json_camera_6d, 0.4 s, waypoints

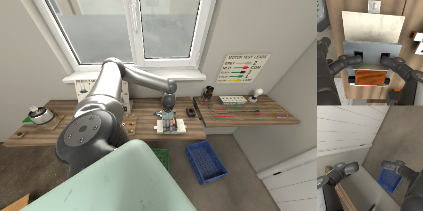R 642 494 260, 63 46 62, -62 78 6, 38, tips 0 -29 129, 23 103 129, 0 27 131, -23 103 129. L 58 128 777, -1 71 70, -4 -70 71, 31, tips 0 27 129, 23 -78 145, 0 -22 129, -23 -82 144. Base. Head 52 43. Camera 690, 0 -73 -69
{"right": {"position": [0.642, 0.494, 0.260], "rotation": [0.455, 0.429, -0.780, -0.625, 0.778, 0.063], "gripper": 0.038, "thumb": [0.000, -0.029, 0.129], "index": [0.023, 0.103, 0.129], "middle": [0.000, 0.027, 0.131], "ring": [-0.023, 0.103, 0.129]}, "left": {"position": [0.058, 0.128, 0.777], "rotation": [-0.999, 0.021, -0.033, -0.038, -0.704, 0.710], "gripper": 0.031, "thumb": [0.000, 0.027, 0.129], "index": [0.023, -0.078, 0.145], "middle": [0.000, -0.022, 0.129], "ring": [-0.023, -0.082, 0.144]}, "base": [0.000, 0.000, 0.000], "head": [0.901, 0.757]}

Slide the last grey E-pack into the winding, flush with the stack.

{"right": {"position": [0.642, 0.493, 0.260], "rotation": [0.455, 0.428, -0.781, -0.625, 0.778, 0.063], "gripper": 0.038, "thumb": [0.000, -0.028, 0.129], "index": [0.023, 0.102, 0.129], "middle": [0.000, 0.027, 0.131], "ring": [-0.023, 0.103, 0.129]}, "left": {"position": [0.051, 0.122, 0.771], "rotation": [-0.999, 0.024, -0.037, -0.043, -0.703, 0.710], "gripper": 0.043, "thumb": [0.000, 0.031, 0.129], "index": [0.023, -0.092, 0.137], "middle": [0.000, -0.029, 0.131], "ring": [-0.023, -0.095, 0.135]}, "base": [0.000, 0.000, 0.000], "head": [0.901, 0.757]}
